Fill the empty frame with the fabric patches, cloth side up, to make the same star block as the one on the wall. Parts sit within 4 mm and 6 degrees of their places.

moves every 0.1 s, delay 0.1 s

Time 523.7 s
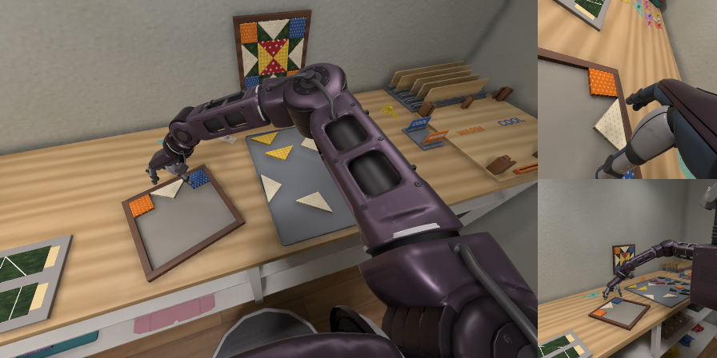C552 R436610337500600501400499510080t513492604i520587605m505587605r492534555l482533550e520541322 E483552

R554499503499517500500e547483500
R552499503499517499500e545491499
R552500503500518499500e548497497
R553500504500518499500e549502495
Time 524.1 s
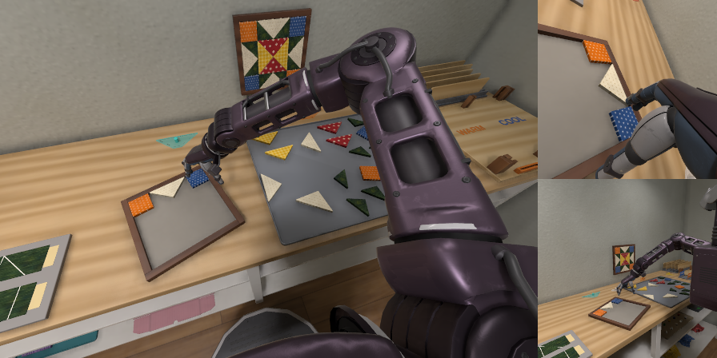C552 R458608339499600500406499533080t513492604i520587605m505587605r492534555l482533550e539533323 E483552

R553500504500517500500e549506492
R553502504500517500500e549509489
R552506503500517499500e547509486
R547510503500516499500e541516486
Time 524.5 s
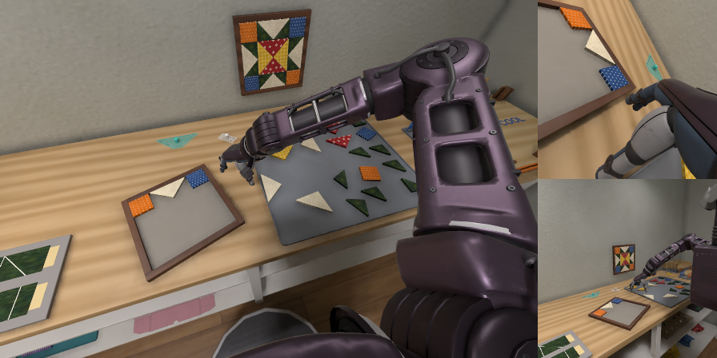C552 R480609341499600500417499555080t513492604i520587605m505587605r492534555l482533550e559535320 E483552

R540514502500513499500e537522486
R531518502500510499500
R521518501500507500500
R509511500500503500500
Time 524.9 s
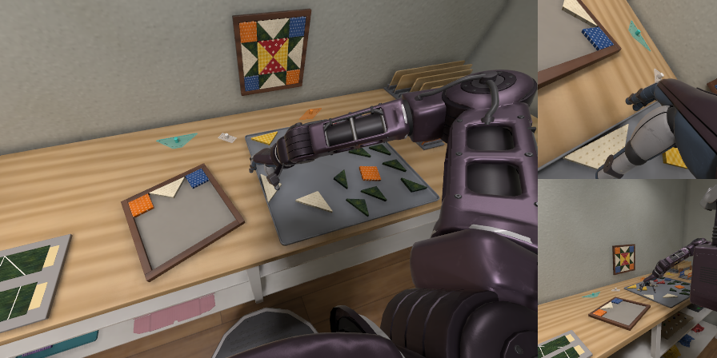C552 R497614343500600500429500570080t513492604i520587605m505587605r492534555l482533550e574542314 E483552

hold
hold
R499500499
hold
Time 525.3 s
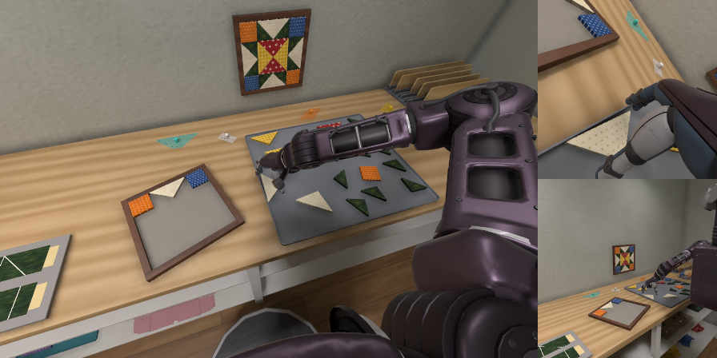C552 R500617343500600500431500572080t513492604i520587605m505587605r492534555l482533550e576545313 E483552

R496500501
R489500504502500501500
R479501509503500503500
R472502512503500503500
R470502513503500503500
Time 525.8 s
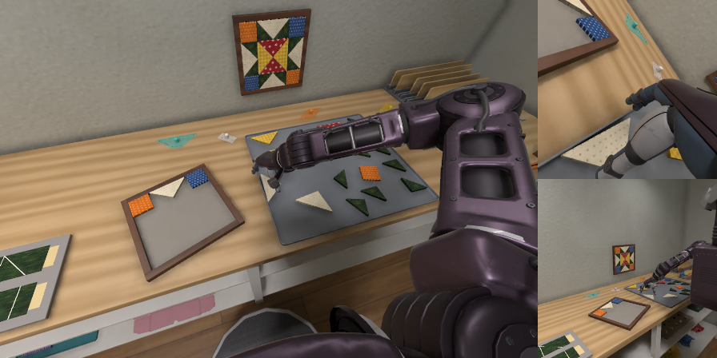C552 R495618345498600502431497572080t513492604i520587605m505587605r492534555l482533550e573546315 E483552

R475502510503500503500
R483503506
R492505502
R499504501501500501500
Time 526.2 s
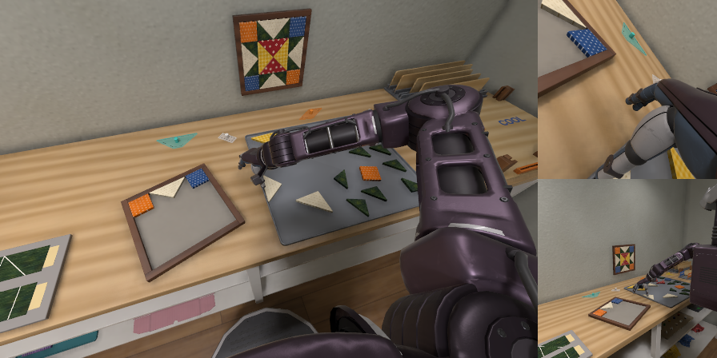C552 R486619349494600505431492572080t513492604i520587605m505587605r492534555l482533550e565549319 E483552

R503502500
R505500500
R506501500
R507501501
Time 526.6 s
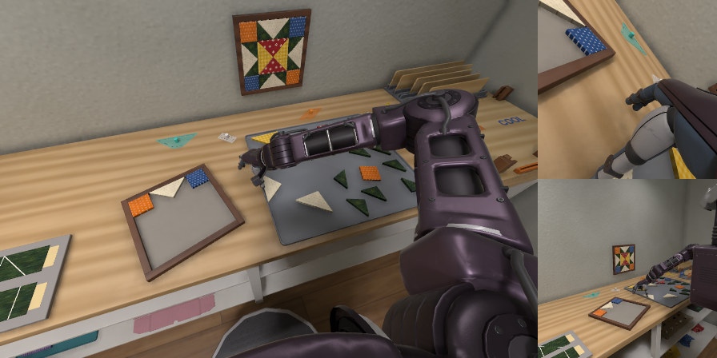C552 R486620350493600506431491572080t513492604i520587605m505587605r492534555l482533550e566550319 E483552

R508502501
R506499501
R503493500
R503490498500500499500t499500500e503488498
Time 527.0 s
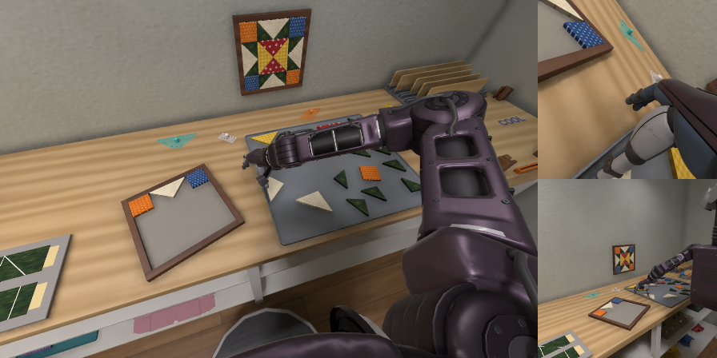C552 R489621351494600506431491572080t513492604i520587605m505587605r492534555l482533550e568550318 E483552

R509492497499500498500
R517496496497500497500
R526498494497500497500
R527498494497500497500
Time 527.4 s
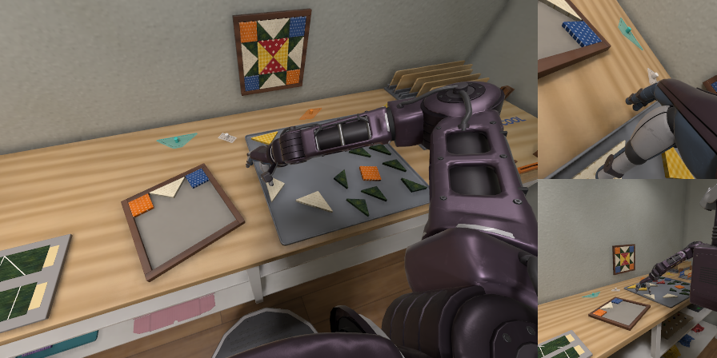C552 R493618350496600504431494572080t513492604i520587605m505587605r492534555l482533550e570546316 E483552

R523499495497500497500
R514499496497500498500
hold
hold
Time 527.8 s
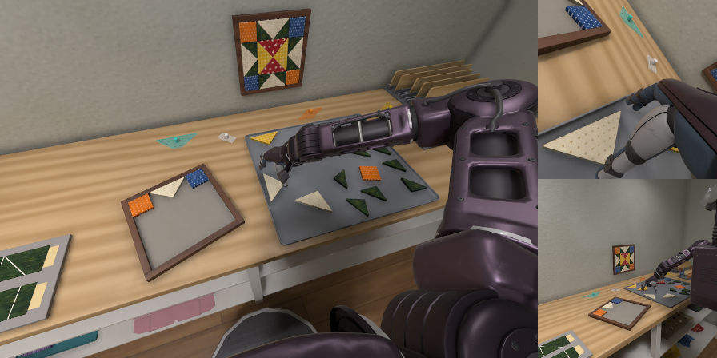C552 R503617348499600500430499572080t513492604i520587605m505587605r492534555l482533550e577544313 E483552

hold
R497502498500503499500
R494505496501506499500
R494506496501506499500
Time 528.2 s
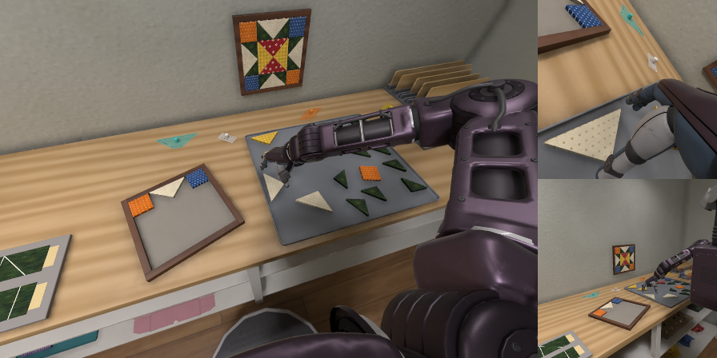C552 R503618348500600500432500573080t513492604i520587605m505587605r492534555l482533550e576544313 E483552

R496506497500504500500
R498507498500502500500
R499508499
R499507499
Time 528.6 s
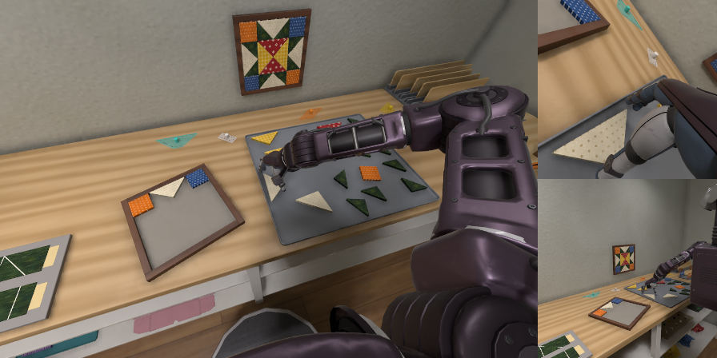C552 R501621347500600500436500577080t513492604i520587605m505587605r492534555l482533550e575547314 E483552

Rt500505501i500495500m500495500
R499501499i500491500
R500501499t500506500i500496500m500495500
Rt500504500i500497500m500495500
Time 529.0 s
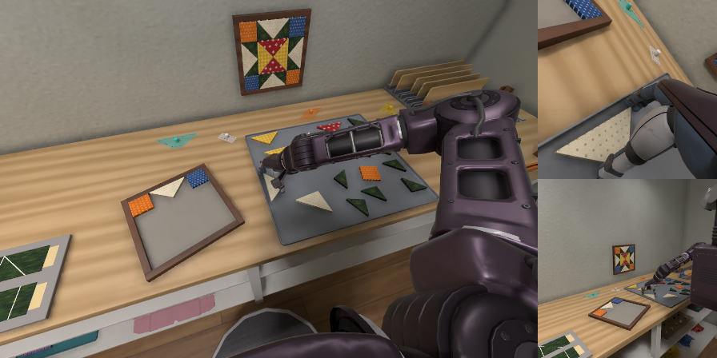C552 R501622347501600500436500577074t513495605i520581606m505584605r492534555l482533550e575548314 E483552

Rt500503500i500498500m500495500
Rt500501500i500499500m500499500
R499498500t500502500r500500499l501500499
R499488499t500504500i500499500m500499500r499501498
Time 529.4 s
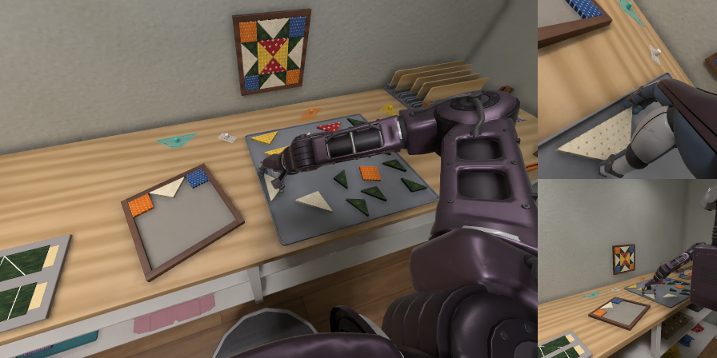C552 R501623347500600500436500577069t513497604i520579605m505579605r492534555l482533550e575548314 E483552

R499480499l500501498
R499483499
R499492499t500503500i500497500m501498500r500500499
Rt500504500m501498500
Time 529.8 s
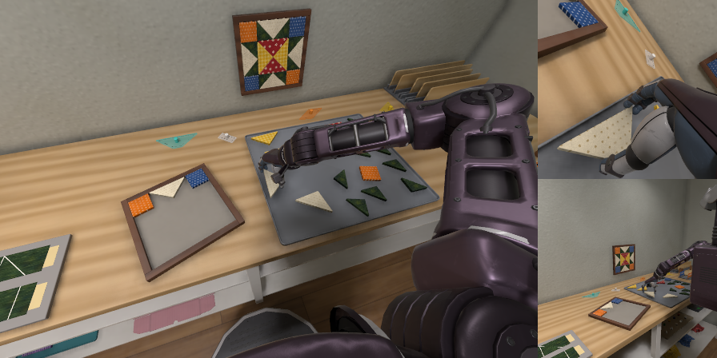C552 R501617347501600500436500577067t513499604i520579605m505580605r491534553l482533548e576545314 E483552

Rt500504501
hold
R496494498
R491484495500499500500
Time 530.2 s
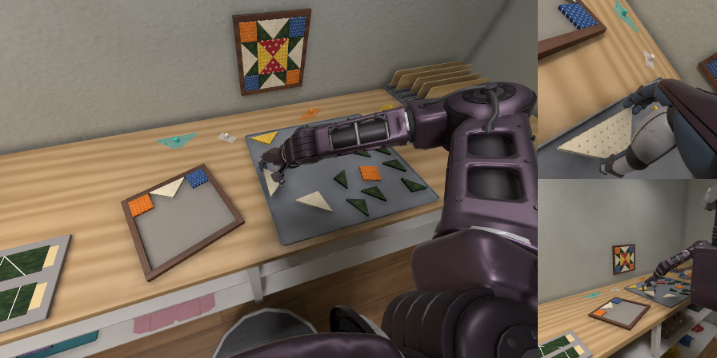C552 R501617347501600500436500577067t513499604i521578605m505579605r492534553l482534548e576545313 E483552

R481479491500497500500
R471480487500496500500
R462485483500495500500
R454489480500494500500e465492515
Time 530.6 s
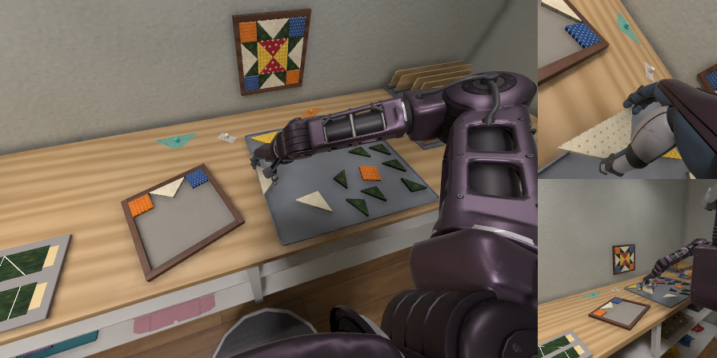C552 R494610344501600500434500575067t513499605i521578605m505579605r492534553l482534548e572542315 E483552

R450494478500493500500e458493516
R449497477500493500500
R449499477500493500500
R450500478500493500500
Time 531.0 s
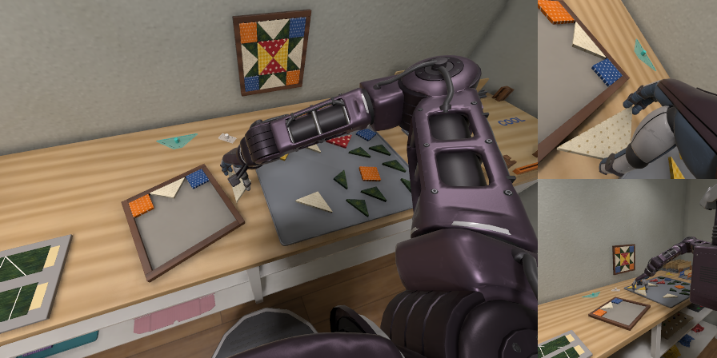C552 R475608336501600500427500569067t513499605i521578605m505579605r492534553l482534548e556540321 E483552

R450500477500493500500e454502506
R450500477500493501500e453501503
R449499477500493501500e453502500
R450499477501493500500e453503497
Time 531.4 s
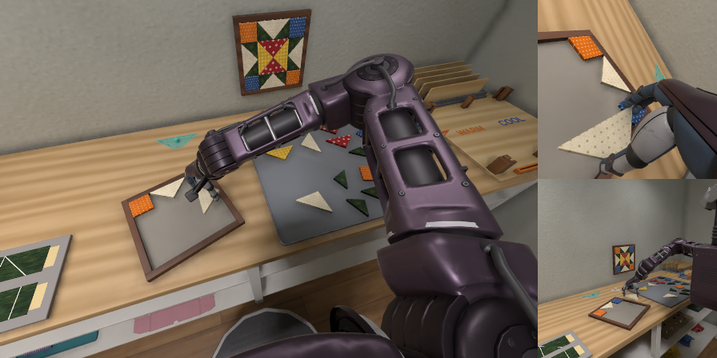C552 R455608327501600500421501561067t513499605i521578605m505579605r492534553l482534548e536541324 E483552

R451501478501493500500e453504494
R450504477500493500500e453506491
R452508478500493501500e456508489
R458512480500494501500
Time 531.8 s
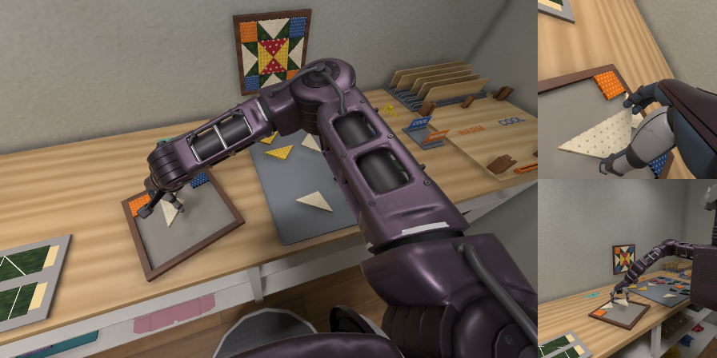C552 R435608318501600500415501553067t513499605i521578605m505579605r492534553l482534548e517542322 E483552

R466515485501495501500
R476518489500497500500e479525493
R486516493500498500500e489525495
R495509497
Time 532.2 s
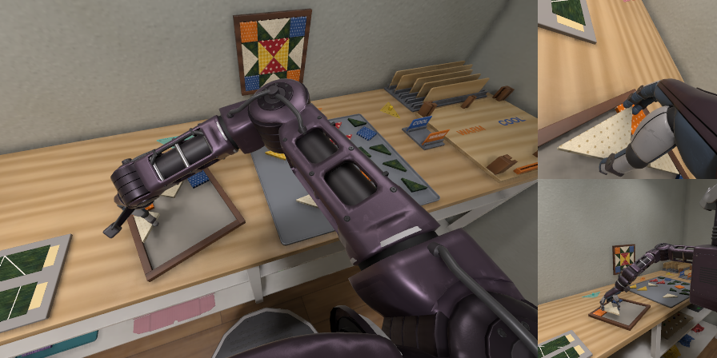C552 R421614312501600500412501547067t513499605i521578605m505579605r492534553l482534548e504548318 E483552

hold
hold
hold
R500505500
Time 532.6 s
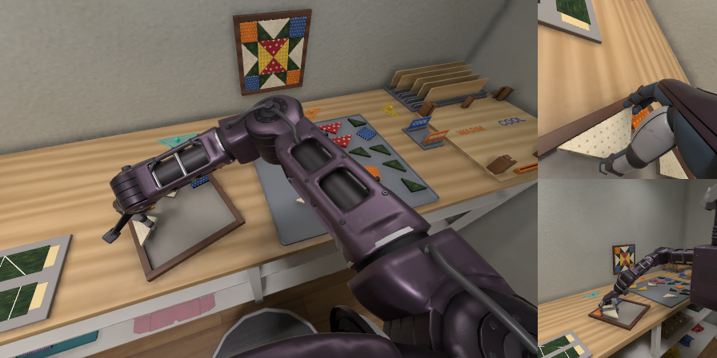C552 R419617311501600500411500546067t513499605i521578605m505579605r492534553l482534548e503552317 E483552

R499510500501500501500e502514500
R499511500e503518500
R500507500e503515500
Rt500502500i499500500m500499500e503511500
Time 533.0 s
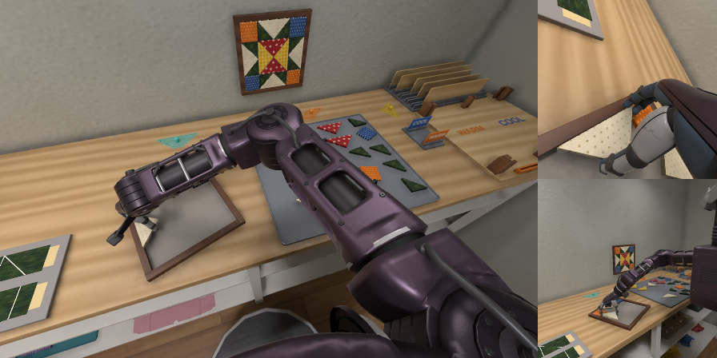C552 R419619311500600501411499546067t513499605i521578605m505579605r492534553l482534548e503556317 E483552

Rt500498500i499503500m500503500r500500502l500500501
Rt500495500i499505500m500505500l501499502
Ri499505500
Rr500500501
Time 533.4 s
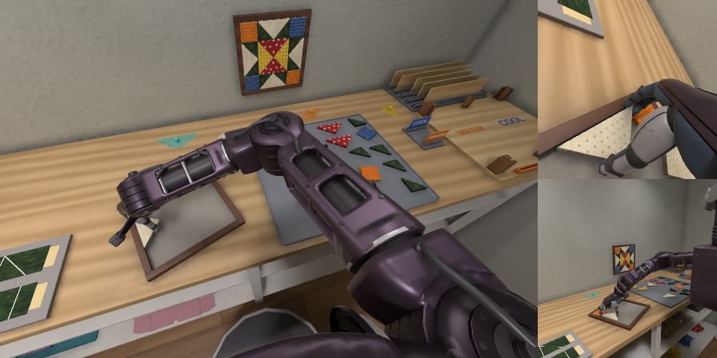C552 R419620311500600501411499546071t513497605i520581605m505582605r492534554l482533549e504559317 E483552

hold
hold
R500496499501500502500
R500493500502500504500
R496494505502500504500
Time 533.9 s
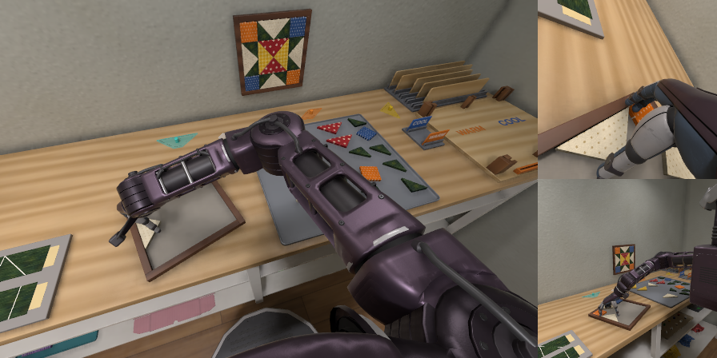C552 R419620311499600501411498546077t513494605i520585605m505584605r492534555l482533550e504559317 E483552

R490497510502500503500e499510498
R483499517501500502500e496517495
R480500522501499502500e492522492
R482500521501500502500e493518492
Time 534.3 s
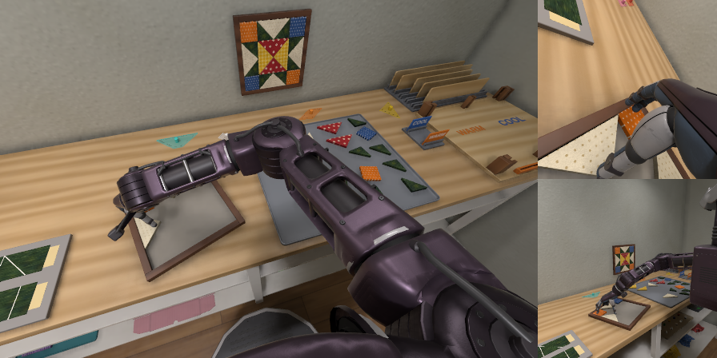C552 R415618316494600504412493546077t513494605i520585605m505584605r492534555l482533550e504562317 E483552

R486501516501500502500e493516492
R492504508501500502500e497511495
R498507502e499509497
R501505496
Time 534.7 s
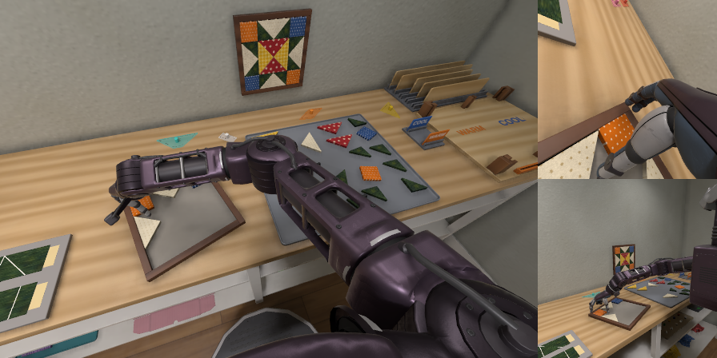C552 R410619323492600504412491546077t513494605i520585605m505584605r492534555l482533550e501569314 E483552

R501501494
R500500495
R500500497
hold
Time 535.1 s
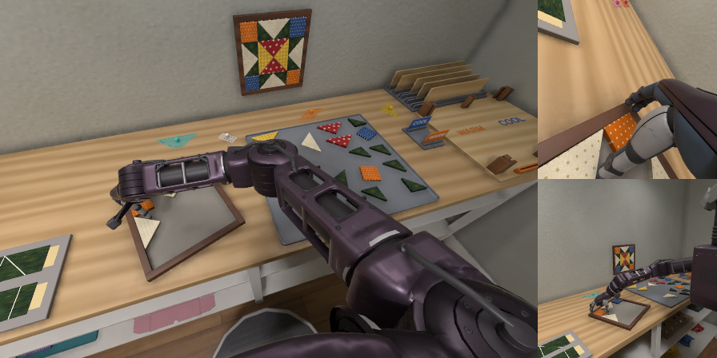C552 R410620321491600505412490546077t513494605i520585605m505584605r492534555l482533550e502570313 E483552

hold
hold
R500493500498500495500t500504500i500494500m500495500
R500486500496500491500
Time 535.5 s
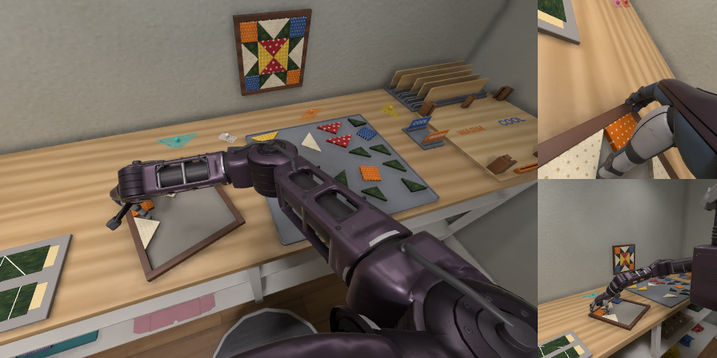C552 R410620321492600504412491546077t513495605i520584605m505584605r492534555l482533550e502570313 E483552

R505478500497499493500i500495500m500495500
R514475502t500503499i500497500m500496500
R528477505499498500500t500503500
R539482507500497500500t500501500m500499500
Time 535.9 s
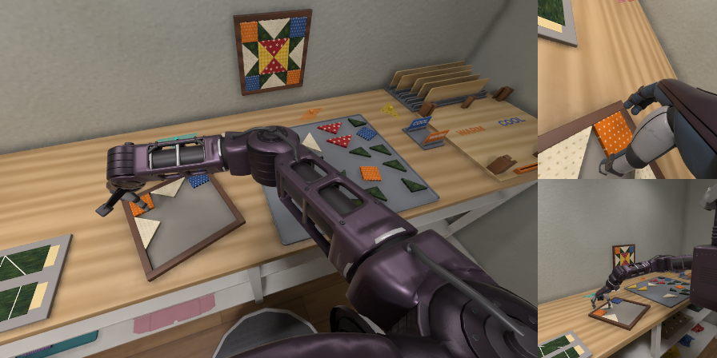C552 R414612322500600501411499545065t513500605i519578605m505578605r492534555l482533550e502564315 E483552

R549488509500496500500t500503500i500497500m500498500r500500499l500500499e548491519
R555492510500496500500t499500500i500499500m501500500r500500501l500500501e556491517
R559496511500496499500t500503500i500498500m500498500r500500499l500500499
R560499511499496499500t500501500i500501500m501500500r500500501l500500501
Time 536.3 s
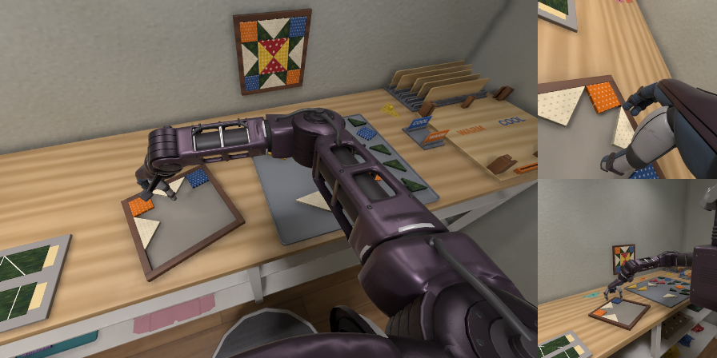C552 R434607326499600501409499541062t512502605i519575605m505577605r492534555l482533550e520560322 E483552

R559499511499495500500t500501500
R559500511500495500500
R559500511500495499500
R558501511500496499500m499500500e555493489
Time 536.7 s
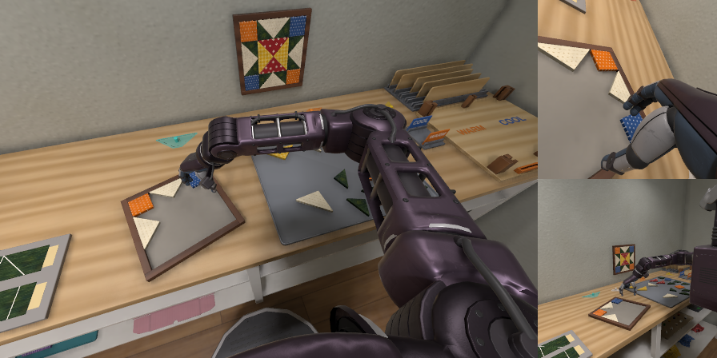C552 R458606331499600501406499535061t512503605i519576605m506576605r492534556l482533550e545560323 E483552

R558500511500496499500e555491485
R557500510500496500500e552494481
R558500511499495500500e549495478
R558500511499495499500e545494476
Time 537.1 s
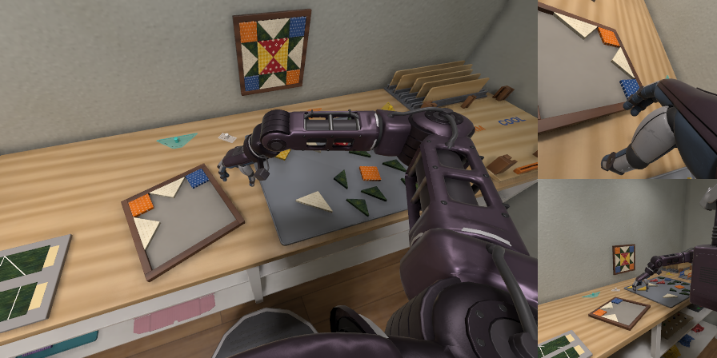C552 R482607336499600501404499529061t512503605i519576605m505576605r492534556l482533550e567558318 E483552

R557499511500496499500
R557499511500496500500
R557500511500496500500
R558500511500495499500
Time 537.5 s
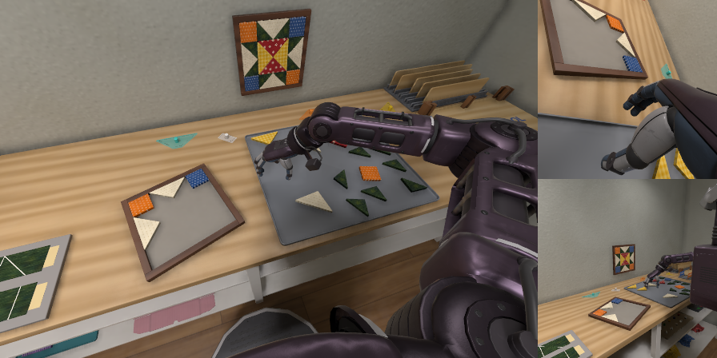C552 R506607341499600500403499523061t512503605i519576605m505576605r492534556l482533550e585556307 E483552

R558500511500495499500
R557500511500495499500
R557500511500495499500
R558500512500495500500
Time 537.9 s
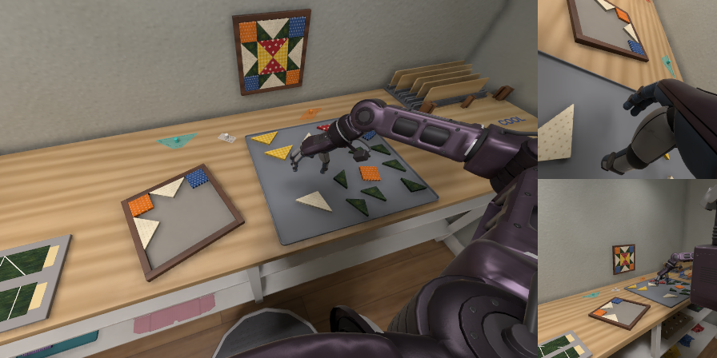C552 R529607346499600500401499517061t512503605i519576605m505576605r492534556l482533550e595555296 E483552

R557499512500496500500
R557500511500496499500
R557503511500495499500
R557507511500495499500
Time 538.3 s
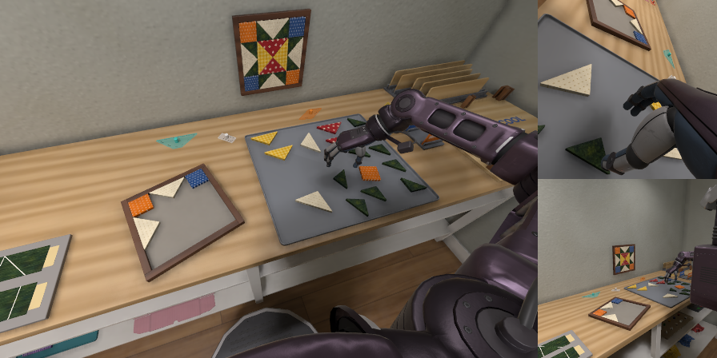C552 R553607351499600500401499511061t512503605i519576605m505576605r492534556l482533550e600555290 E483552

R552512510500496499500e497501504
R545516509501497499500
R532519507501497499500
R521521504
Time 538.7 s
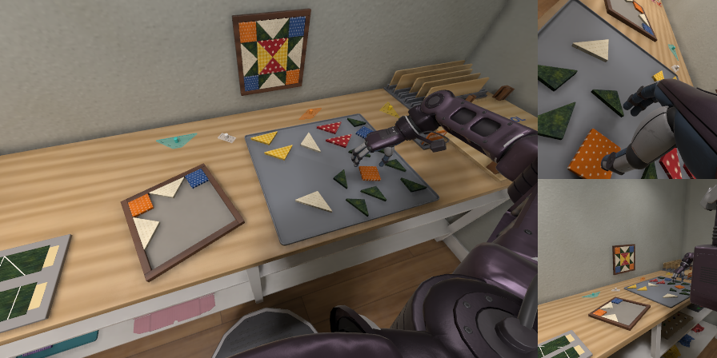C552 R574613355499600500400499506061t512503605i519576605m505576605r492534556l482533550e599555291 E483552

R510514501
hold
hold
hold
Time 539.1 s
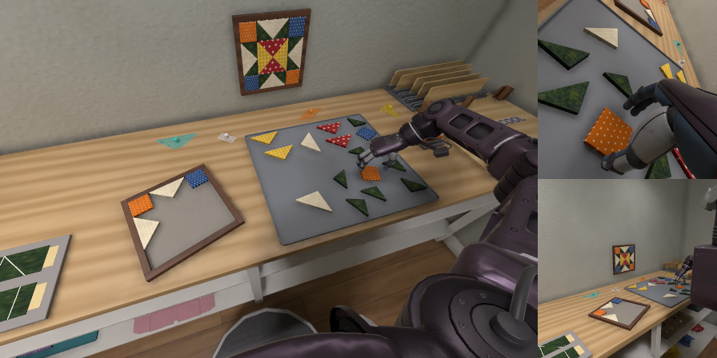C552 R578618356499600500400499504061t512503605i519576605m505576605r492534556l482533550e597558294 E483552

R499499500
R499500500
R499505500
R498509500
R498510500
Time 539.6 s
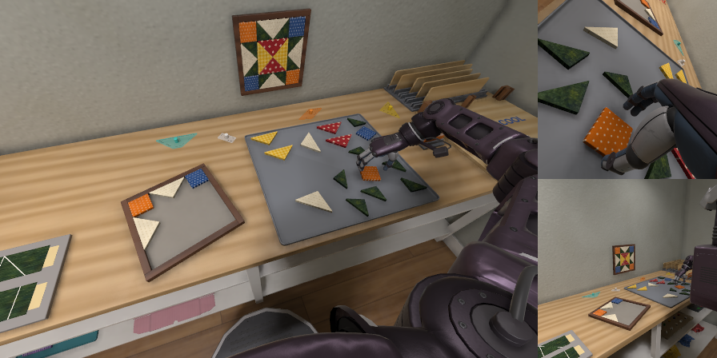C552 R578618356500600501400500505061t512503605i519576605m505576605r492534556l482533550e597558294 E483552

R499509499499500500500
R499506499
R499503499t500504500i500495500m500495500
R499501499
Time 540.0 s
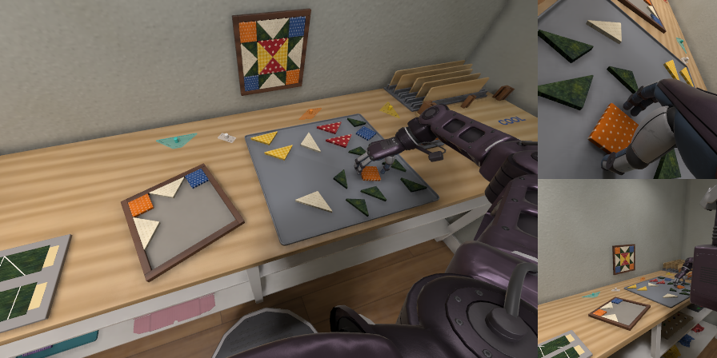C552 R577622356500600500400500504061t512503605i519576605m505576605r492534556l482533550e596560295 E483552

R499501499t500504500i500495500m500495500
Rt500504500i500496500m500496500
Rt500501500i500499500m500499500
Rt500504500i500498500m500498500r500500498l500500498
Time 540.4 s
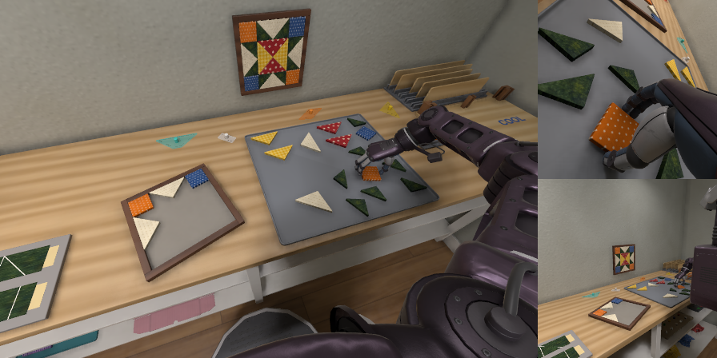C552 R577623356500600500400500504052t513506605i519571605m505571605r492534556l482533550e595560295 E483552

R500497499
R500488499t500505500i500498500r500500497
R499480499i500497500m500498500l501500498
R499484499r500500498
Rm500497500r500501498
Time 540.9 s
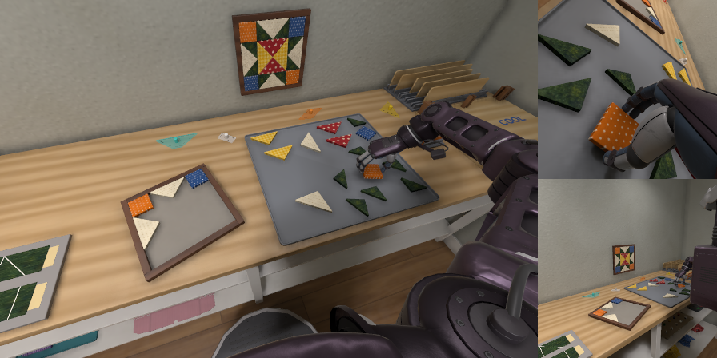C552 R578619356500600500400500504051t512507605i520571605m505571605r492534553l482533548e596559294 E483552

Rl500501499
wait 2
R499499499
hold
R498499500
hold
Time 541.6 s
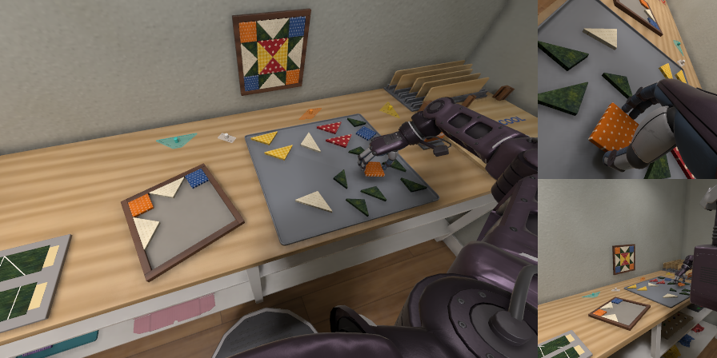C552 R578617356500600500400500504051t512507605i520570605m505571606r492535551l482534547e597558294 E483552

hold
R499499499
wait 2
R493488497500499500500
R485478494500497500500
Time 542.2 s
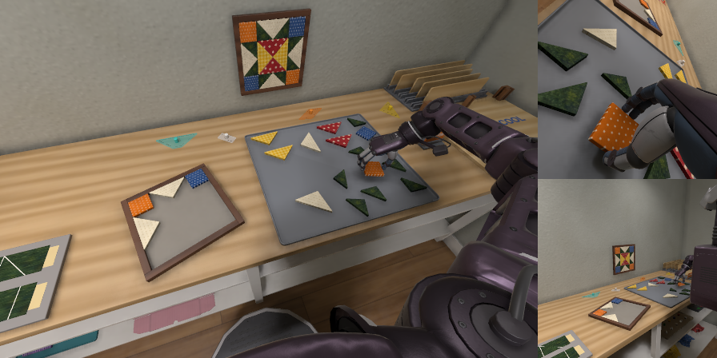C552 R577617356500600500400500504051t512507605i520570605m505571606r492535551l482534547e597558294 E483552

R473476490501495500500
R464481486500494500500
R454487483500493500500
R449492482500491500500e500494502
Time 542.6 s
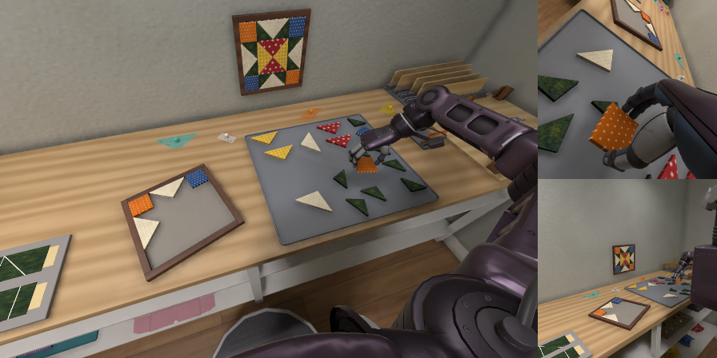C552 R566608352500600500400500497051t512507605i520570605m505571606r492535551l482534547e599555291 E483552

R446496481500490500500e497497504
R445498481500491500500e494501508
R445500480499491500500e491502512
R445500480500491501500
